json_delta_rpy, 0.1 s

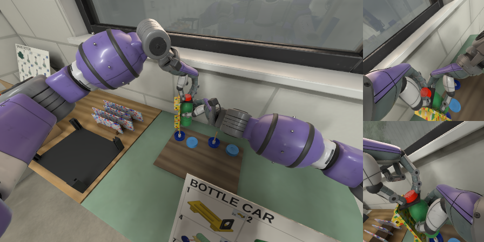R 540 102 211, 8 86 -51, 99 -11 -3, 41, tips 15 19 124, 21 74 125, 4 75 125, -13 71 121. L 542 104 283, -2 -1 -100, -82 57 1, 22, tips 16 -29 124, 24 -66 125, 6 -66 125, -10 -42 57. Base. Camera 132 20 566, 69 18 -71, 25 -97 0

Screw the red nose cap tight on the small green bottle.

{"right": {"position": {"x": -0.1, "y": 0.0, "z": -0.5}, "rotation": {"roll": 0.0, "pitch": 0.0, "yaw": 1.2}, "grip": 0.27}, "left": {"position": {"x": -0.4, "y": -0.1, "z": 0.0}, "rotation": {"roll": -0.3, "pitch": 0.2, "yaw": -3.9}, "grip": 0.08}}
